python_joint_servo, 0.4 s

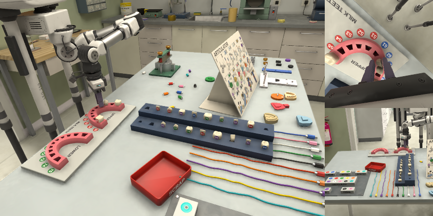R joints -27 105 87 142 -101 -80 -152, 452 -210 56, 1 0 -100, -61 79 0, 23. Torso joints 620. Base. Camera 854 -1025 531, -12 85 -52, 99 12 -5
arm.servo_j([-0.477, 1.835, 1.521, 2.483, -1.767, -1.398, -2.648])
arm.gripper.move(0.023)
torso.move(0.620)
base.move(0.000, 0.000, 0.000)

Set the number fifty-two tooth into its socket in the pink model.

arm.servo_j([-0.508, 1.839, 1.397, 2.370, -1.881, -1.502, -2.389])
arm.gripper.move(0.028)
